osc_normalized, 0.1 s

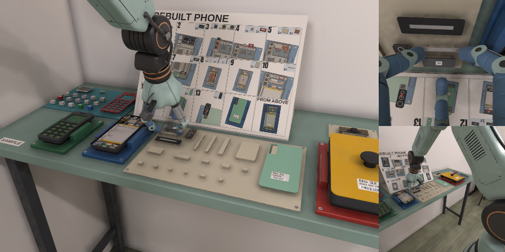R 563 -5 26, 31 2 -95, 38 91 14, 48, tips 0 -32 147, 28 16 147, -28 16 147. Camera -39 -345 397, 79 38 -48, 42 -91 -2

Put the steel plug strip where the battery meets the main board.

[0.000, 0.000, 0.000, 0.000, 0.000, 0.000, 0.41, 0.000, 0.000, 0.000, 0.000, 0.000, 0.000, 0.000, 0.000, 0.000]
